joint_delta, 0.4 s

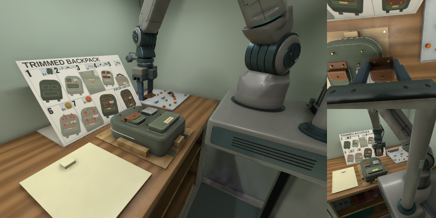R joints -55 37 -49 122 44 40 -26, 463 108 121, 1 0 -100, 3 -100 0, 53. Torso joints 554. Base. Camera 94 587 324, 46 -79 -40, -86 -52 3

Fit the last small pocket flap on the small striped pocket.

R435517513508531484552489
